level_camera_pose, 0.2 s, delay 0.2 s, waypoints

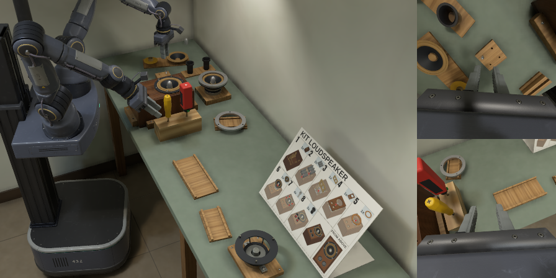R -190 1089 1492, 68 73 8, 11 0 -99, 36. L -207 1176 2069, 0 100 -1, -43 -1 -90, 23. Base. Camera 2109, 0 63 77, 100 0 0
R452772623568573508511500401036 L448794767500600499457499410023 B500500500

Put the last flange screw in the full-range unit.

R452772623569572508511500401036 L448808770500600500457500410023
